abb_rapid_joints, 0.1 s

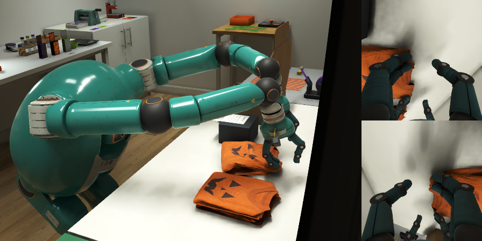R joints 130 20 -71 38 90 -79 -152, 694 92 831, 21 24 -95, -92 -28 -27, 39, tips 0 -29 146, 12 28 147, -12 28 147. L joints 126 69 -80 88 -90 85 74, 639 229 832, 22 4 -97, 88 43 22, 39, tips 0 29 145, 12 -28 146, -12 -28 147. Torso joints 277. Base. Camera 976 -997 1408, -46 80 -38, 87 49 -3
T_ROB_R: MoveAbsJ [130.0,20.0,-70.6,37.9,90.0,-78.8,-151.9], vmax, fine, tool0;
T_ROB_R: g_MoveTo 39.1;
T_ROB_R: Set_thumb [0.0,-28.6,145.7];
T_ROB_R: Set_index [11.5,27.6,146.7];
T_ROB_R: Set_middle [-11.5,27.7,146.8];
T_ROB_L: MoveAbsJ [125.7,69.0,-80.1,88.5,-89.9,84.8,73.6], vmax, fine, tool0;
T_ROB_L: g_MoveTo 39.5;
T_ROB_L: Set_thumb [0.0,28.9,145.3];
T_ROB_L: Set_index [11.5,-27.6,146.4];
T_ROB_L: Set_middle [-11.5,-27.7,146.6];
Set_torso [277.4];
Set_base [0.0,0.0,0.0];

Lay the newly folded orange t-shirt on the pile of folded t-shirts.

T_ROB_R: MoveAbsJ [130.2,19.5,-70.4,36.6,89.4,-77.3,-152.7], vmax, fine, tool0;
T_ROB_R: g_MoveTo 39.5;
T_ROB_R: Set_thumb [0.0,-27.9,145.7];
T_ROB_R: Set_index [11.5,28.2,146.7];
T_ROB_R: Set_middle [-11.5,27.6,146.8];
T_ROB_L: MoveAbsJ [125.9,68.7,-80.0,87.3,-90.8,84.4,72.8], vmax, fine, tool0;
T_ROB_L: g_MoveTo 39.9;
T_ROB_L: Set_thumb [0.0,29.5,145.3];
T_ROB_L: Set_index [11.5,-27.2,146.4];
T_ROB_L: Set_middle [-11.5,-27.4,146.6];
